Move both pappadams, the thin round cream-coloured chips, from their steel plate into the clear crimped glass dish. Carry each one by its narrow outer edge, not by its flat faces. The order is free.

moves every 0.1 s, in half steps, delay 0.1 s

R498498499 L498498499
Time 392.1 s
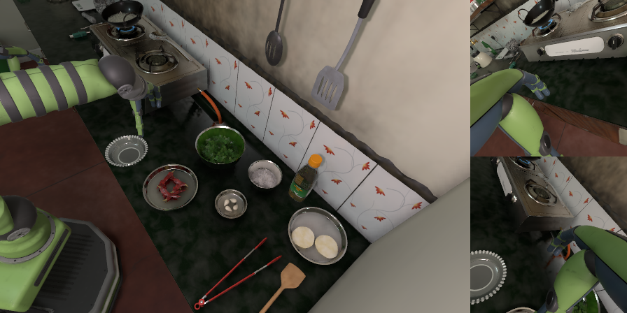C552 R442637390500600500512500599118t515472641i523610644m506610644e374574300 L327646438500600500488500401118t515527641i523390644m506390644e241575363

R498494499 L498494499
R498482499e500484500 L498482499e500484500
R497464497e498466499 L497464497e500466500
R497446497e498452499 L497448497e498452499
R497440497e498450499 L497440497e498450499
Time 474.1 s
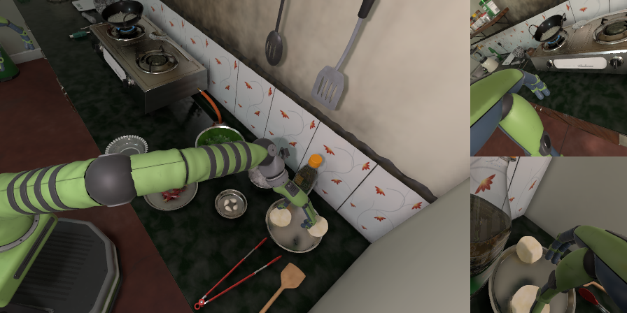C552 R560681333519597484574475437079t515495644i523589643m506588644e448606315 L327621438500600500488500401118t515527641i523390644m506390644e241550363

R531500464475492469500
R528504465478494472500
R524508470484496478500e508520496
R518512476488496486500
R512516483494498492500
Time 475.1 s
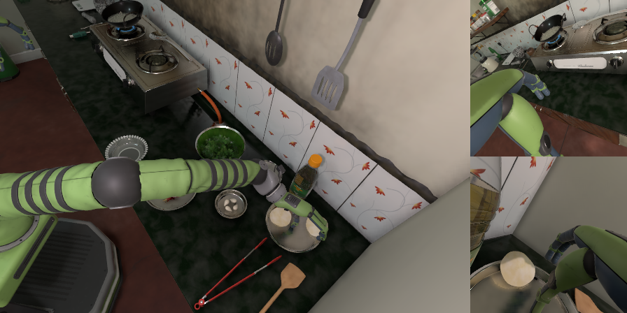C552 R569685325540587470569450447079t515495644i523589643m506588644e449610315 L327621438500600500488500401118t515527641i523390644m506390644e241550363

R496498501
R492498504
R492498506
R489496507
R489496507t500498500
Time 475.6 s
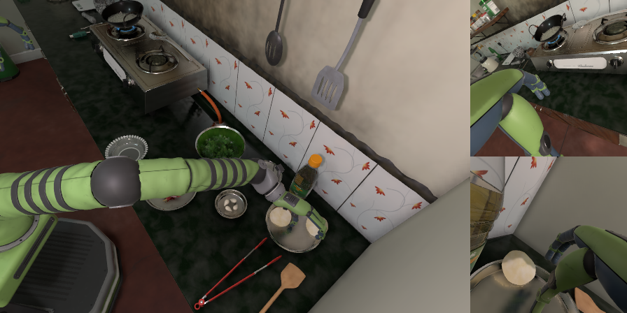C552 R568685326540587470569450447079t515495644i523589643m506588644e449610315 L327621438500600500488500401118t515527641i523390644m506390644e241550363

R487496508
R486498510t500498500
R487498508t500498499
hold
R496498501t500498499
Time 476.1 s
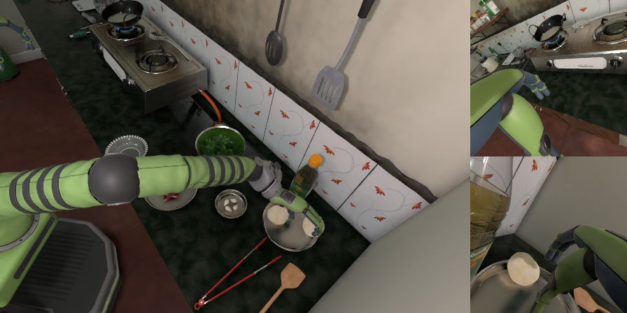C552 R565685328540587470569450447080t515493644i523589643m506588644e448608316 L327621438500600500488500401118t515527641i523390644m506390644e241550363

hold
hold
R493498496
R488496492
R485496487
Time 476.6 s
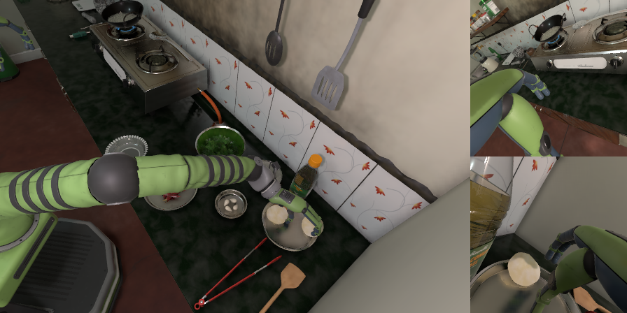C552 R565685328540587470569450447081t515493644i523589643m506588644e448608316 L327621438500600500488500401118t515527641i523390644m506390644e241550363

R483496486
R483498488
R482498492
R482498496
R485496499
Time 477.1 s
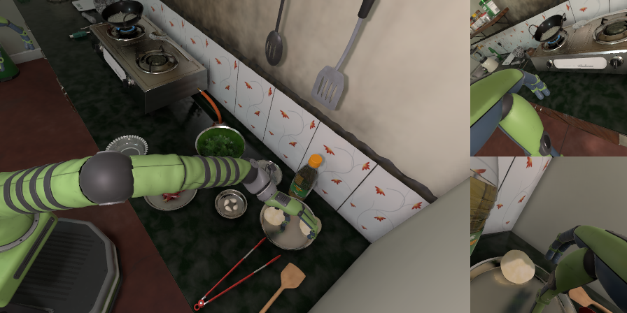C552 R561685325540587470569450447081t515493644i523589643m506588644e446603314 L327621438500600500488500401118t515527641i523390644m506390644e241550363

R489498503
R492498504
R494498504
hold
hold
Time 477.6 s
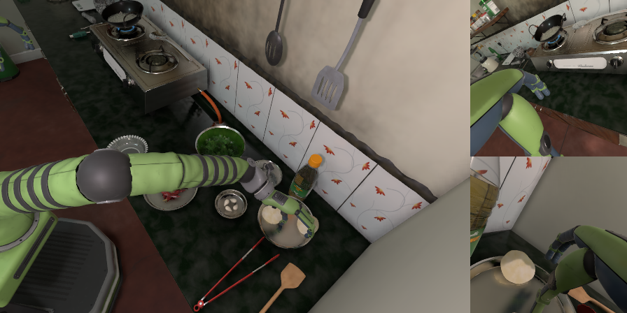C552 R560685326540587470569450447081t515493644i523589643m506588644e446603314 L327621438500600500488500401118t515527641i523390644m506390644e241550363

hold
R490496492500512500500
R483496486500524500500
R480498485500532500500
R480498485500530500500
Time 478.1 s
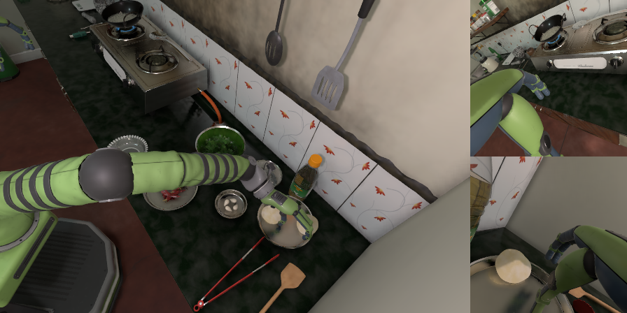C552 R557685324536587465562450439081t515493643i523589643m506588644e447604316 L327621438500600500488500401118t515527641i523390644m506390644e241550363

R484498491500522500500
R488496498500514500500
R491498503500508500500
R491498503498506499500
hold
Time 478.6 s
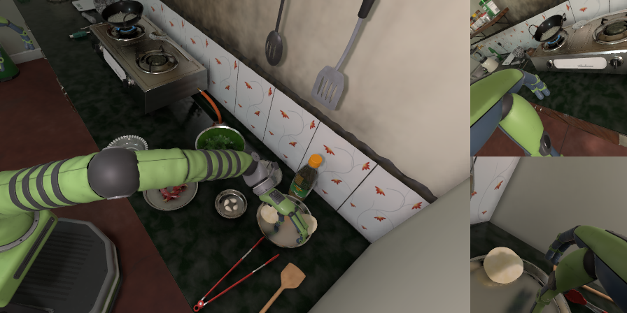C552 R555685324532587461554450432081t515493643i523589643m506588644e448606318 L327621438500600500488500401118t515527641i523390644m506390644e241550363

Rt500500499
hold
hold
Rt499498499
hold
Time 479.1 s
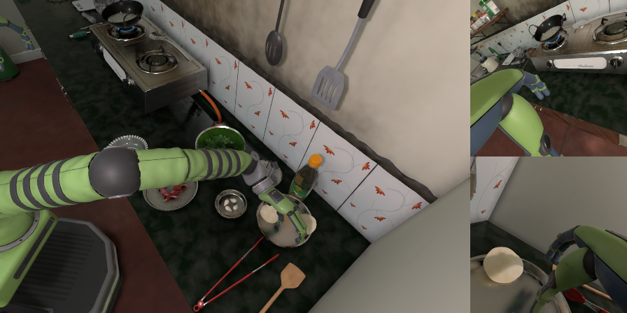C552 R554685324531586461554450432078t515495644i523589643m506588644e448607319 L327621438500600500488500401118t515527641i523390644m506390644e241550363

R500496500
R504494499502494501500t500497499
R511492499501486503500e497496484
R517488499501476503500t500498500e494488475
R522490505503470503500
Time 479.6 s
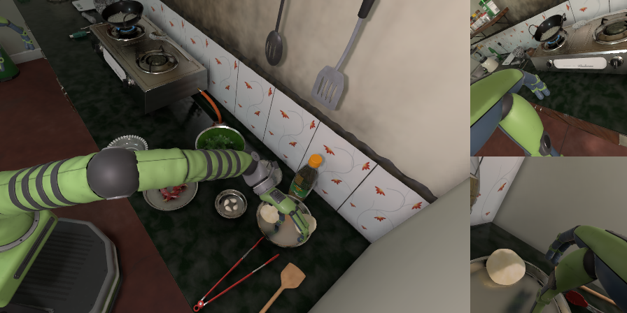C552 R557684324533587463559451436081t515493643i523589643m506588644e447606316 L327621438500600500488500401118t515527641i523390644m506390644e241550363

R529490520504462501500t500501500
R536494531503458503500t500501500
R539496540503456503500
R539498542503456503500
R536500543503456503500
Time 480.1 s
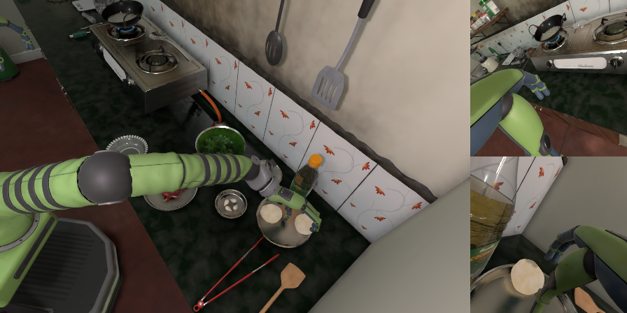C552 R564684331540589476576454455080t515493644i523589643m506588644e446603313 L327621438500600500488500401118t515527641i523390644m506390644e241550363

R534500543503458503500
R534500536504462501500
R535500528504468501500
R532502511502476501500
R528502497502486501500
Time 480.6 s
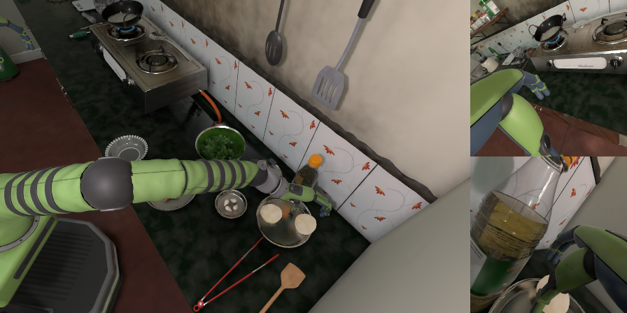C552 R573685341542590489588456480080t515493644i523589643m506588644e447606312 L327621438500600500488500401118t515527641i523390644m506390644e241550363

R518500485501492498500
R510498482e504512489
R502498482e502508486
R501498485
R500496487
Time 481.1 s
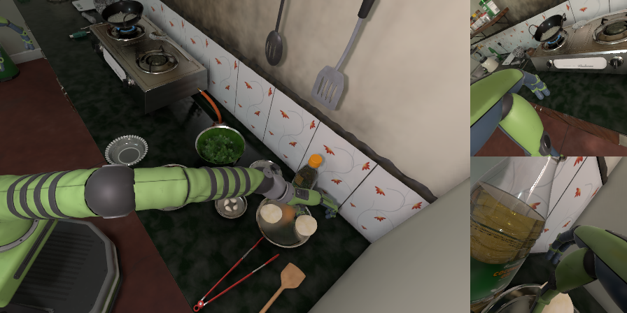C552 R577685338543590492588456484080t515493644i523589643m506588644e449609310 L327621438500600500488500401118t515527641i523390644m506390644e241550363

R499496489
R499496491
hold
hold
hold
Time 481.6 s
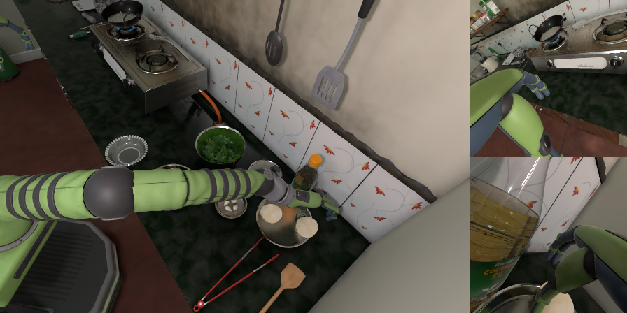C552 R577685337543590492588456484080t515493644i523589643m506588644e448609309 L327621438500600500488500401118t515527641i523390644m506390644e241550363

hold
Re500496513
Re497486528
Re496482539
Re497484541
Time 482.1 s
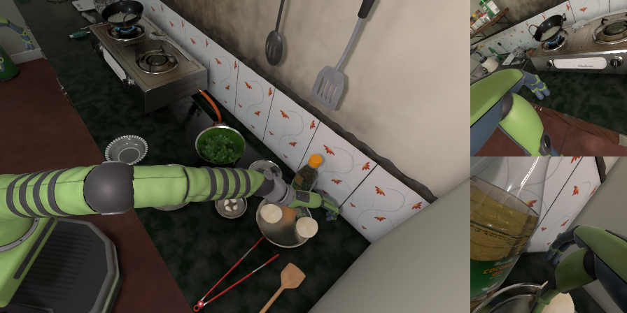C552 R577685337543590492588456484080t515493644i523589643m506588644e448608311 L327621438500600500488500401118t515527641i523390644m506390644e241550363

Re498488539
Re497490541
Re497490541
Re497492541
R497498497e498494539
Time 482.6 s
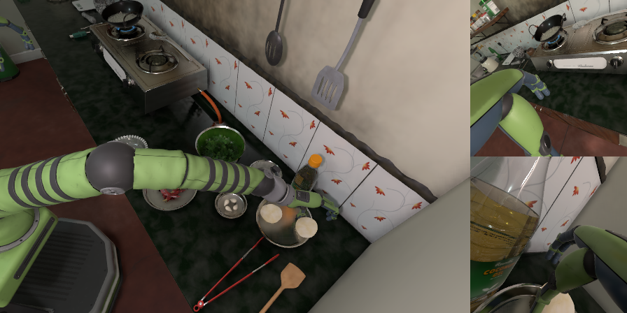C552 R577685337543590492588456484080t515493644i523589643m506588644e447604320 L327621438500600500488500401118t515527641i523390644m506390644e241550363

Re498498539
Re497498541
Re497500541
Re497502541
Re497504541
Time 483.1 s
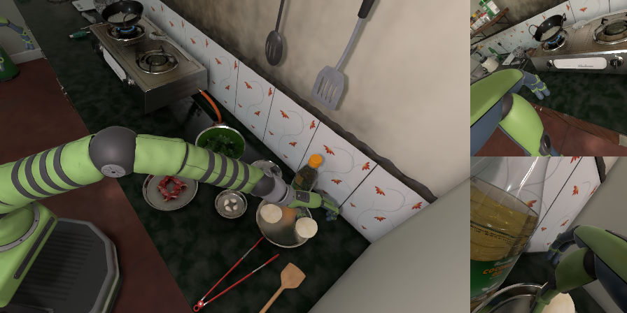C552 R577685336543590492588456484080t515493644i523589643m506588644e446603329 L327621438500600500488500401118t515527641i523390644m506390644e241550363

R498496499e497506541
Re495506541
Re497510541
R497496497
R496496492
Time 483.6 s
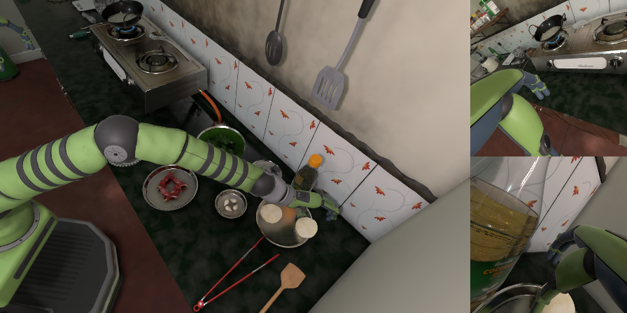C552 R577685337543590492588456484080t515493644i523589643m506588644e445604340 L327621438500600500488500401118t515527641i523390644m506390644e241550363

R498496487
R499498485
R498498487
R497498489
R496494492
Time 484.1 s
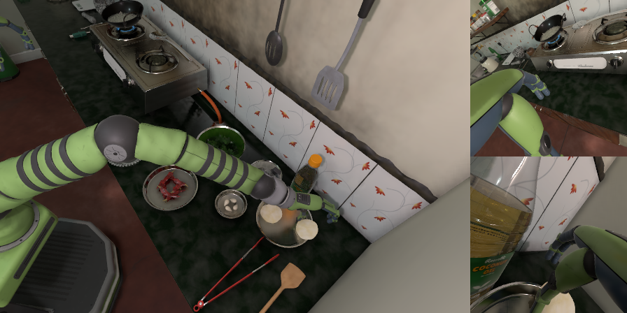C552 R577685334543590492588456484080t515493644i523589643m506588644e445603338 L327621438500600500488500401118t515527641i523390644m506390644e241550363

R494488498
R491482501501496503500
R491476501500488506500e493488502
R492474498501478509500e496486486
R494470494500470513500e500486468
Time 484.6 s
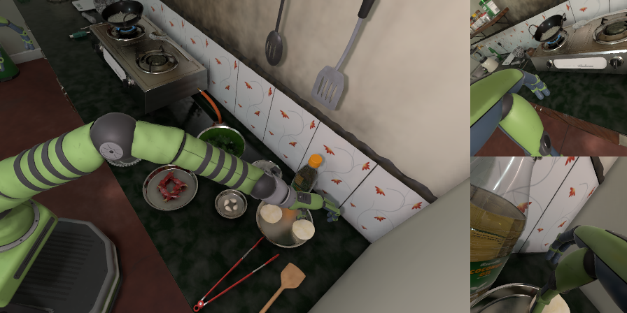C552 R576682334541591495590458490080t515493644i523589643m506588644e444601338 L327621438500600500488500401118t515527641i523390644m506390644e241550363

R493474489499464515500e504488442
R494478487495462509500e505490422
R495488490489462501500e504494411
R495490490485464495500
R496492492484464493500
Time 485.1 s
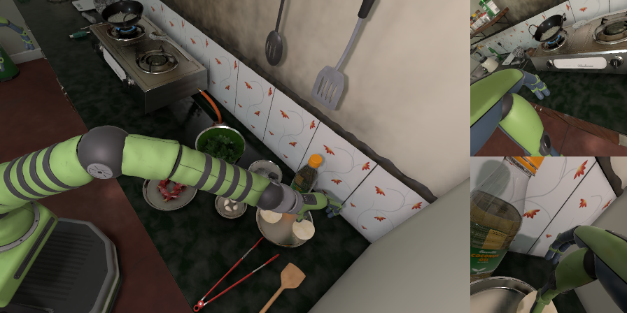C552 R575679333536593500592464516080t515493644i523589643m506588644e444598325 L327621438500600500488500401118t515527641i523390644m506390644e241550363

R496496492484464491500
R494496492484462491500
R495496490482462490500
R494498492482462490500
R495500490483462488500
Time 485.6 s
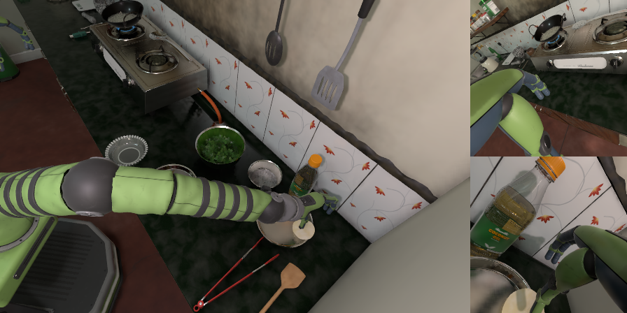C552 R575678331543590498580463547080t515493644i523589643m506588644e444600306 L327621438500600500488500401118t515527641i523390644m506390644e241550363

R496502488482462490500
R496502488482462490500
R495502490482462490500
R496504488482462490500
R496500486482464490500
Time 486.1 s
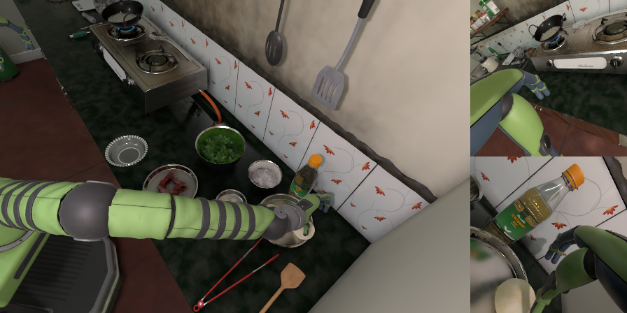C552 R575679329552585499556467576080t515493644i523589643m506588644e445606296 L327621438500600500488500401118t515527641i523390644m506390644e241550363

R495502490482464490500
R495502490480462489500
R496502488480462489500
R496504486480462491500
R496502488482464490500
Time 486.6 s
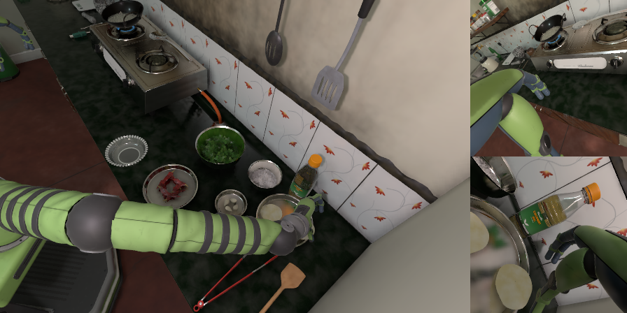C552 R574679327558581503530475592080t515493644i523589643m506588644e446611294 L327621438500600500488500401118t515527641i523390644m506390644e241550363

R496502488482464490500
R496500488482466490500
R495500490484470493500
R496500492487476494500
R496500494490482497500
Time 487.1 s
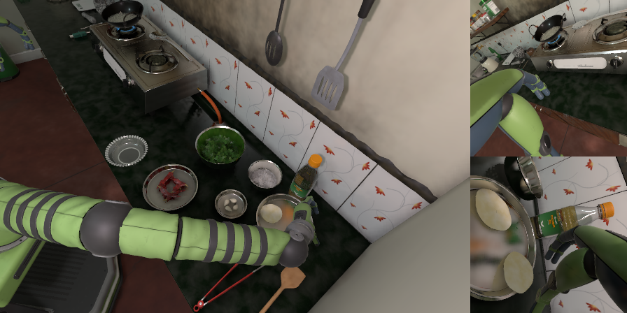C552 R574680324563577508501489599080t515493644i523589643m506588644e449619295 L327621438500600500488500401118t515527641i523390644m506390644e241550363

R497500495
hold
hold
hold
hold
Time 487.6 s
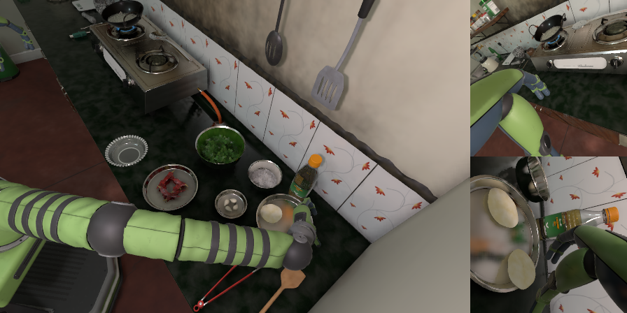C552 R574681324563577509497491600080t515493644i523589643m506588644e450621296 L327621438500600500488500401118t515527641i523390644m506390644e241550363

Rt500499500i500502501m500498499
Rt500493500i498508501m499478492
Rt500486499i495515501m499458473
Rt500486499i493517500m500452449
Rt501486497i495513499m501471452
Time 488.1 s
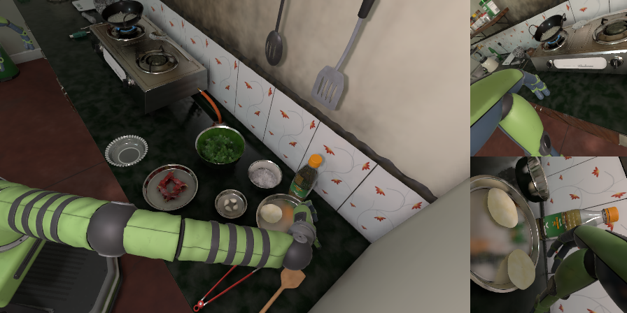C552 R574680324563577509497491600078t515482643i518604645m505545614e450621296 L327621438500600500488500401118t515527641i523390644m506390644e241550363

Rt500490497m501489473
Rt500494498m501497491
Rm501499494
Rt500504502i500499500
R494498500499500497500t500506502i500493500m500500496
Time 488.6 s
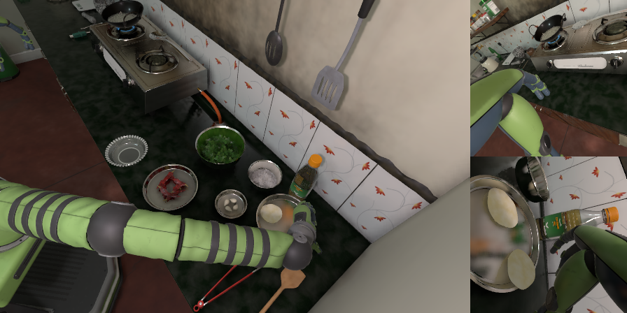C552 R574680324563577509497491600084t515473641i516610644m507534582e450621296 L327621438500600500488500401118t515527641i523390644m506390644e241550363

R489500501495502496500i500489500
R483504501492504493500t500505501i500495500
R477506501488504492500t500505500i500496500
R470510501484504491500
R466512501482504490500
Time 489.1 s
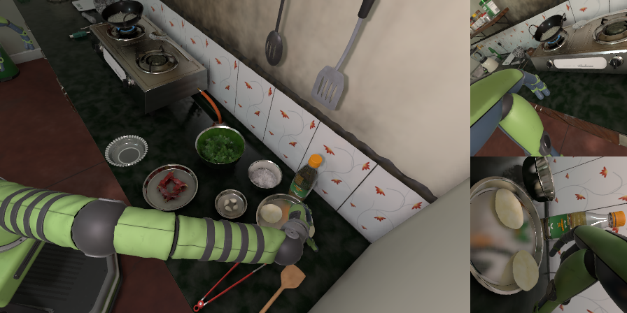C552 R571682324566575503499497600071t515481643i516601644m507533581e447614294 L327621438500600500488500401118t515527641i523390644m506390644e241550363

R466514501482506490500
R466514500482506490500
R472512501484506491500
R477514501486504491500
R485514501491502495500
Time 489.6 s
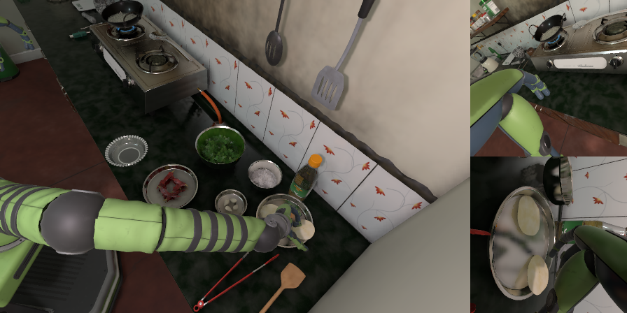C552 R565685324572568490503511599069t515483643i516599644m507533581e442603291 L327621438500600500488500401118t515527641i523390644m506390644e241550363

R487520500494502498500
R492516498
R494514498
hold
hold
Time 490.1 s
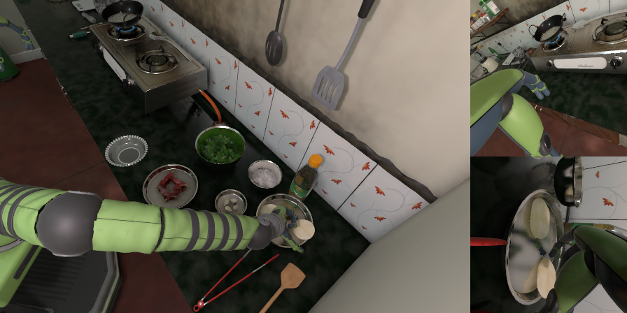C552 R563689324573567487505514599069t515483643i515599644m507533581e441602290 L327621438500600500488500401118t515527641i523390644m506390644e241550363

hold
R496496505502510507500t500503502i500496500
R492492510502520513500t500506503i500491500
R494488517502528520500t500509502i500499500
R500484519503532522500t500509503i500492500m500500498
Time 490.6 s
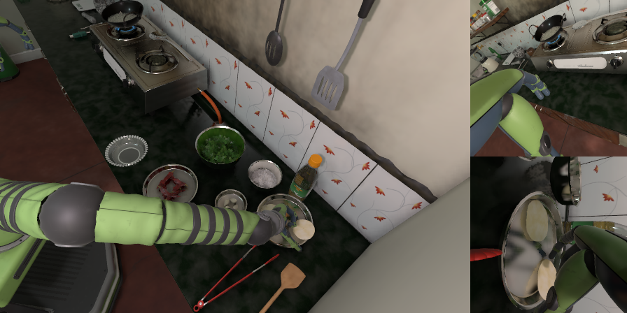C552 R562689325568571482511513598062t515486645i515593644m507533581e441600293 L327621438500600500489500401118t515527641i523390644m506390644e241550363

R508486521503534522500t500519503i501482499m500500496
R512488523503534524500t501529504i501470497m500500496
R513492519503534524500t501531502i501472495m500500496
R510494514503534522500t500489495i499513501m500500504
R508498509503534522500t499480495m500499504
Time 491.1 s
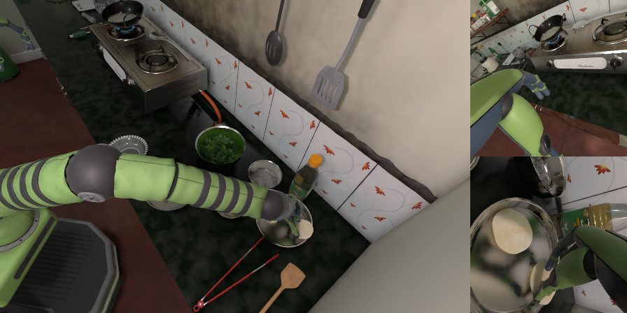C552 R564688329545584468537516592022t516514649i516567641m506534577e445599316 L327621438500600500488500401118t515527641i523390644m506390644e241550363

R506498506502532520500t499479494m500499504
R503496503501524515500
R499498497501516509500t500497499
R494498492
R490498491t500499500
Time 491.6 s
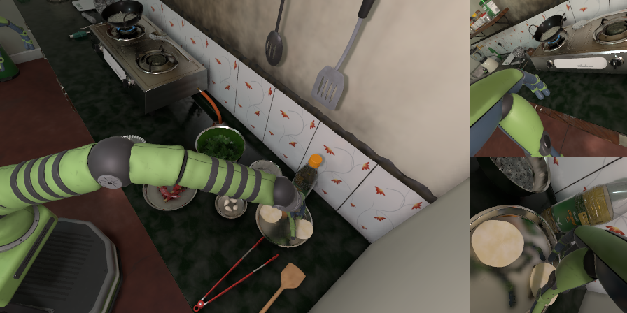C552 R564688329529588463550519584053t515493644i515588644m506533580e447604323 L327621438500600500488500401118t515527641i523390644m506390644e241550363

R489498490
R489498490
R489498490
R489496490
hold
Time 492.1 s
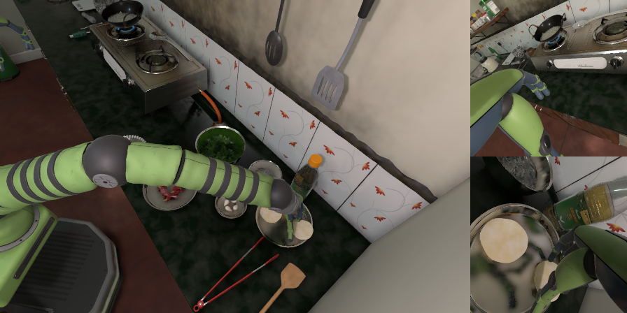C552 R561688327529588463550519584053t515493644i515588644m506533580e446601322 L327621438500600500488500401118t515527641i523390644m506390644e241550363

hold
hold
R500490500504502499500t500502500i500497500
R503482503508504496500t500504501i500495500
R508474501511506493500t500505501
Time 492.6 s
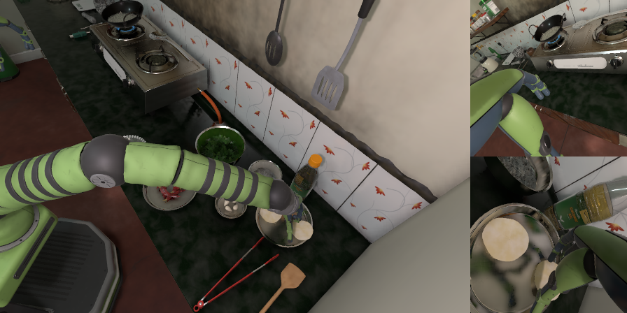C552 R561688327529589464551518584051t515494644i515587644m506533580e445601322 L327621438500600500488500401118t515527641i523390644m506390644e241550363

R515472499511508491500i500496500
R521478492511508491500t500512503i501488499m500500497
R521486492511508493500t500502501i500498500m500500501
R513496494t500499499i500503500m500500501
R505496497
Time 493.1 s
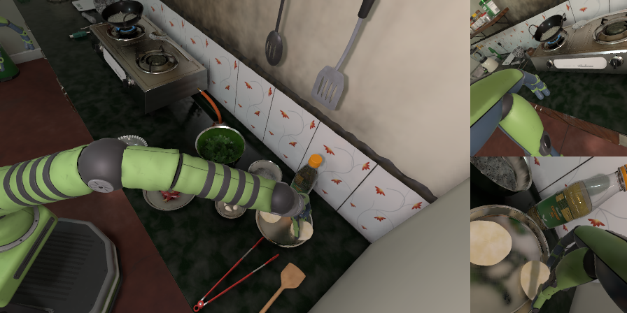C552 R566684327532590469557508582039t515502646i515578644m506534580e445601319 L327621438500600500488500401118t515527641i523390644m506390644e241550363

hold
hold
hold
R494498498499496497500t500494499i500505500
R492498498496490494500t500489498i500510500
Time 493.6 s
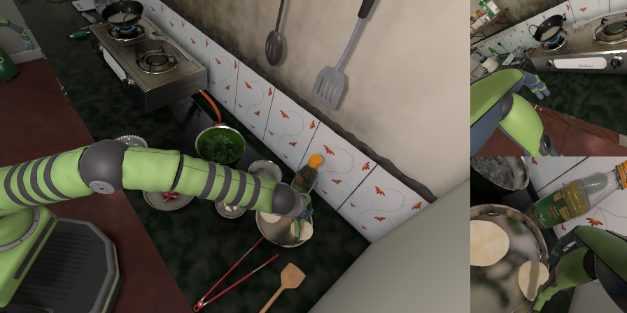C552 R566684327533590470557507582044t515500645i515583644m506534581e446602319 L327621438500600500488500401118t515527641i523390644m506390644e241550363

R489498496492486491500i500509500
R486498498490482491500
R484498497489478488500
R482500496487474487500
R482502496486472485500
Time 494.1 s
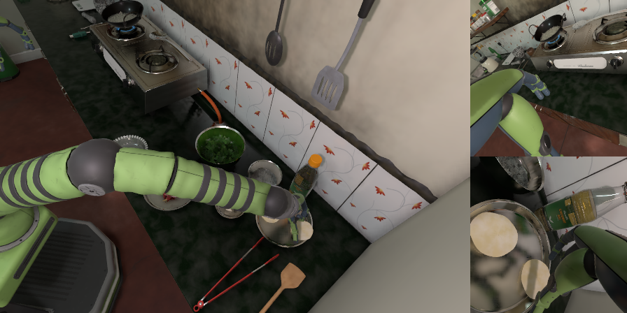C552 R564684326543585469546509588059t515489643i515592644m506534581e444598316 L327621438500600500488500401118t515527641i523390644m506390644e241550363

R482502496486472485500
R483502494486472485500
R485500495488474486500
R488500498489476488500
R490504497490480491500
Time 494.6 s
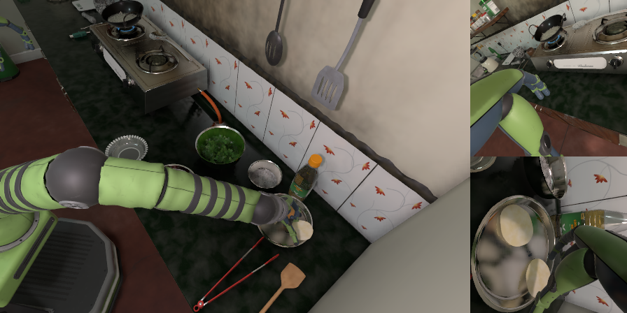C552 R562684326561574471525516595059t515489643i515592644m506534581e440594305 L327621438500600500488500401118t515527641i523390644m506390644e241550363

R490514497
R491524495
R492522498
R496514499
hold
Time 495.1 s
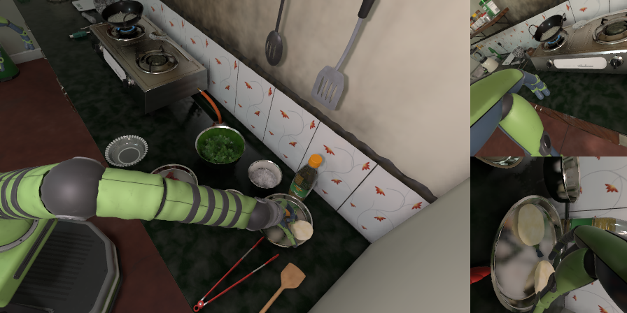C552 R561688325564572473521518596059t515489643i515592644m506534581e441595302 L327621438500600500488500401118t515527641i523390644m506390644e241550363

R498502499
hold
hold
hold
R499498496i500501500
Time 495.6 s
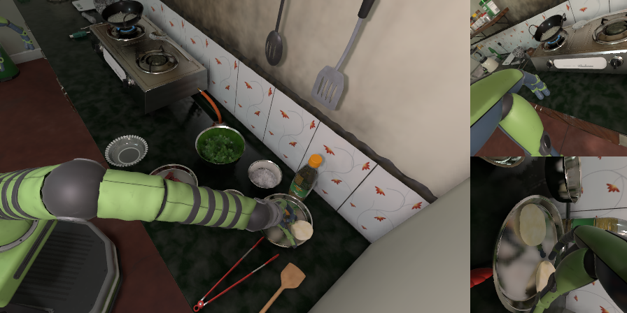C552 R561689325564572473521518596059t515489643i515592644m506534581e441596302 L327621438500600500488500401118t515527641i523390644m506390644e241550363

R501496492
R501496485
R501498484e501504498
R499498483e501502498
R499498483e501504496
